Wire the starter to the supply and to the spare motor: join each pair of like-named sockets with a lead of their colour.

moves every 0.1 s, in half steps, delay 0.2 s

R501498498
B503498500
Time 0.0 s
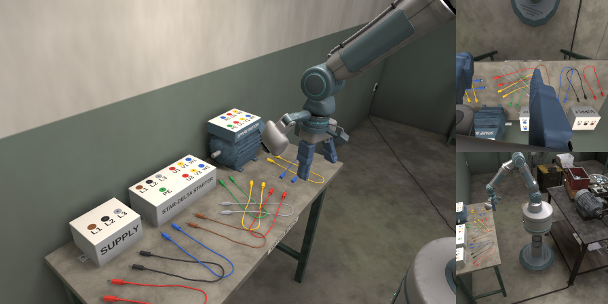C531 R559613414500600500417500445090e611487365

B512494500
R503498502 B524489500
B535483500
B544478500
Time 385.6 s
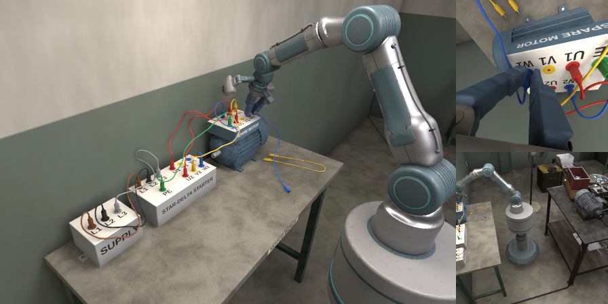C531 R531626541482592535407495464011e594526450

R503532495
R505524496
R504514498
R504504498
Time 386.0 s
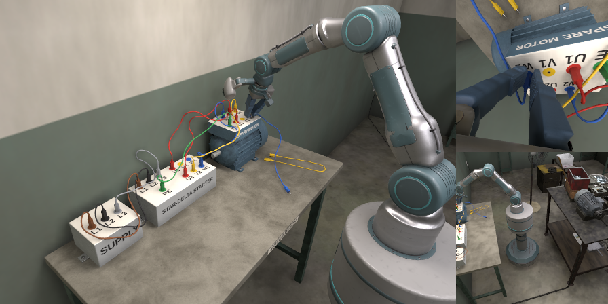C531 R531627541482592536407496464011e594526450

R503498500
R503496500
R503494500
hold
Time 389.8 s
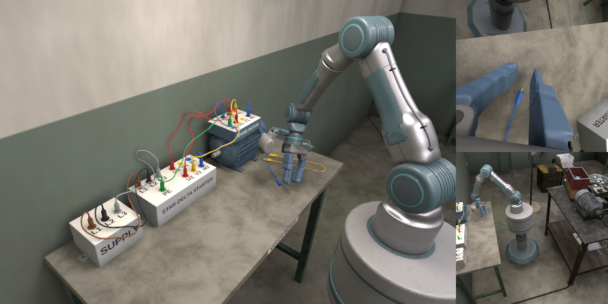C531 R567668480489587451410471469027e599534464

hold
hold
hold
R491486516500502500500
R480476532500506500500
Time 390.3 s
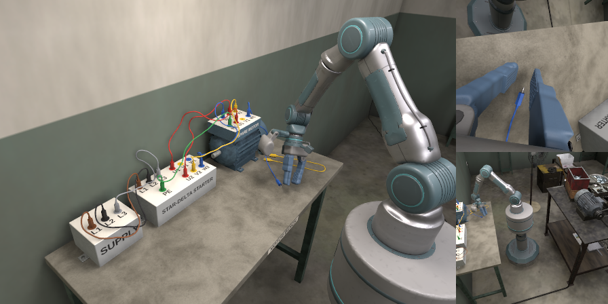C531 R567669480489587452410471468027e598534464

R472484544500512500500
R471500545500514500500
R480512532500510500500
R490514515
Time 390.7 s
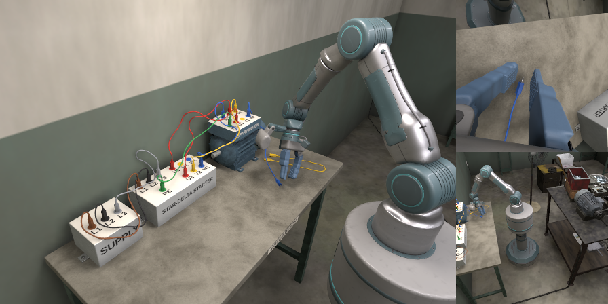C531 R564666486487587452408471472027e598535465

hold
hold
hold
R501498498
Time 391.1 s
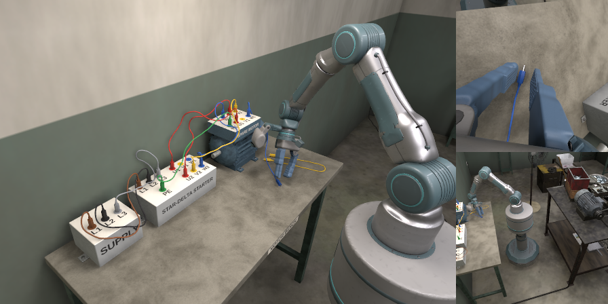C531 R561669491485587452407471477027e597538469

hold
hold
R502512497500498500495
R503526495500496500500
R502532497
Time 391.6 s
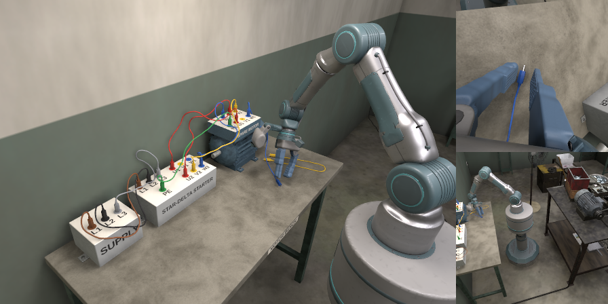C531 R561669491485587453407471476027e597538469

R501526498500500500491
R503520500
R506514499502500501500
R503506500
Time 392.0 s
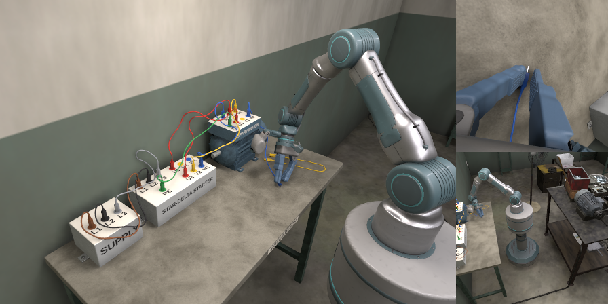C531 R561675490486587452408471475013e595542472

R503500500500498500500
R510498500500488500500
R519498504500476500500
R530498509500464500500
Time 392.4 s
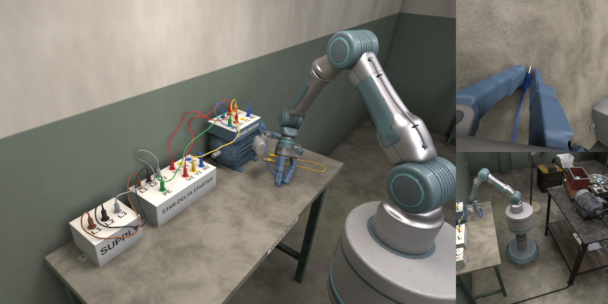C531 R562677491486587452408471474013e595543473

R538498512500456500500
R540498516501452498500
R541498519501450498500
R537498523500450500500
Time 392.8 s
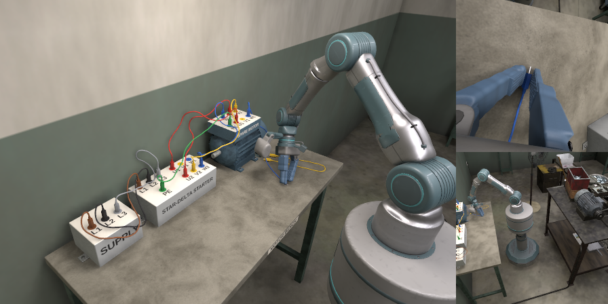C531 R569677493499587450419470449013e595545474

R535498527500450500500
R528500522501450498500
R520500514501450498500
R515500510501450498500
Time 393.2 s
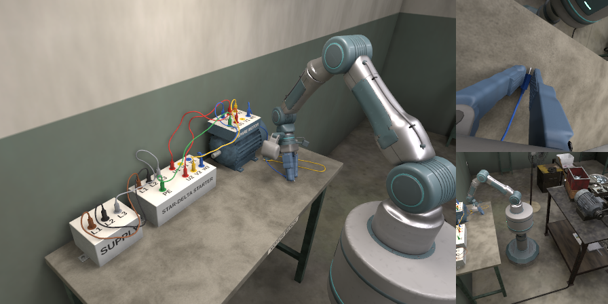C531 R576677499518587454443470423013e593547475

R512500511501450498500
R512500511501450498500
R511500512500450500500
R510502514502450501500
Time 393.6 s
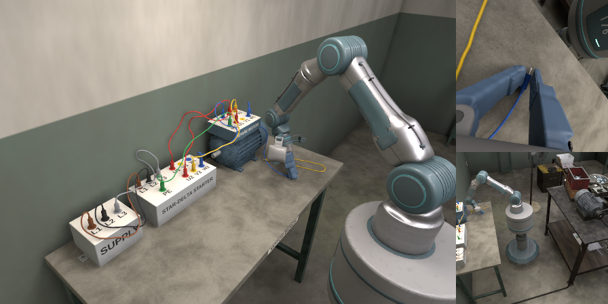C531 R579677501534587463475471408013e589548473

R509502516503450500500
R509502516501452498500
R506502516501452498500
R504502515502450497500
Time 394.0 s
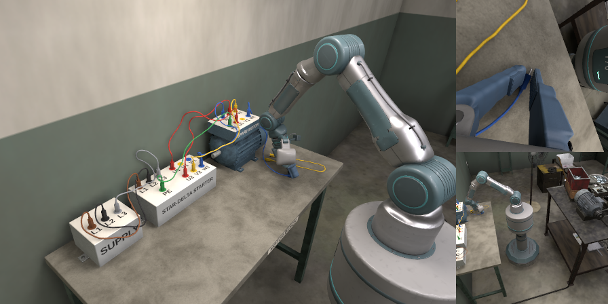C531 R581676505545587478510471405013e586547470

R503502517505450493500
R500502517508452489500
R500502514512456486500
R501500508519468479500
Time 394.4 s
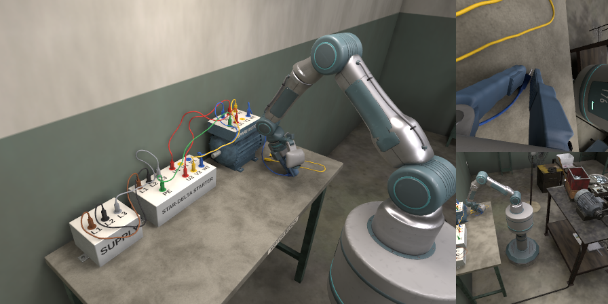C531 R582676509553585497542471414013e582545466

R502498504529480472500
R500498500536486469500
R502498497539488471500
R502500497542492475500
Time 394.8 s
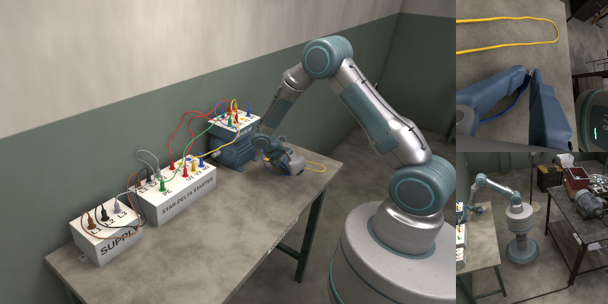C531 R581675511565573523556475421014e575547462

R503500495541494480500
R503500495537496485500
R503500495530498489500
R503500495519500494500
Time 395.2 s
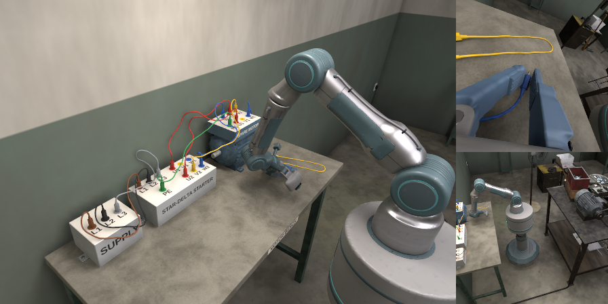C531 R581675511574550546558489419014e563555458

R503500495512500496500
R505504496
R505506496500502500500
hold
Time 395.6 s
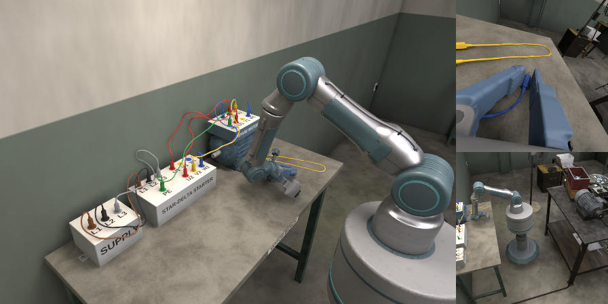C531 R581675510575539553558498419014e558561457

hold
hold
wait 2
R505502496
R505500496500500500493
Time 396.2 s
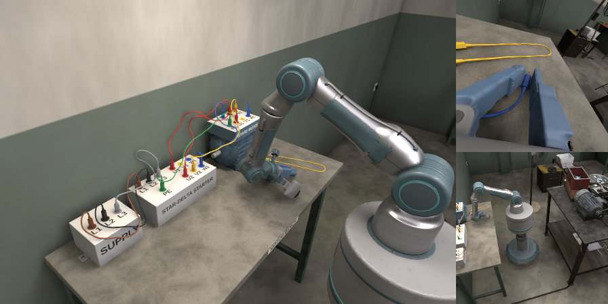C531 R581675510576539553558498419014e558561457

R505498496500502500493
R505498496499502502493
R504500498499500502494
R504500498500500500494
R504500498500502500494
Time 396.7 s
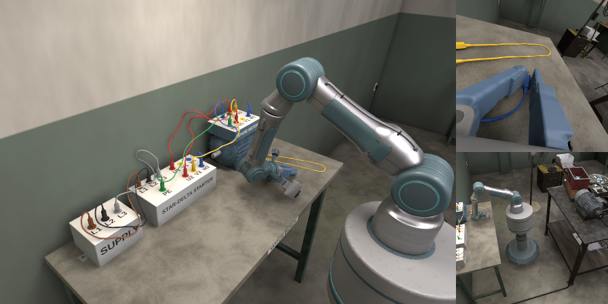C531 R581675510576539553558498419011e558561456

R504500498500502500494
hold
R506496499
R511474508
